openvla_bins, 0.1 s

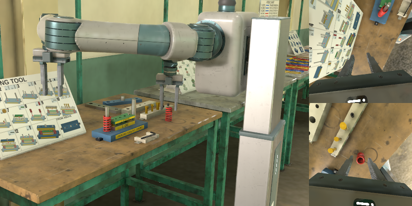R 71 22 2003, -3 97 24, 98 7 -17, 58. L -387 -40 1538, -3 97 24, 98 7 -17, 49. Base. Camera 579, 3 -97 -24

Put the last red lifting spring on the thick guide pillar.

128 129 129 128 128 128 115 128 128 128 128 128 128 98 128 128 128
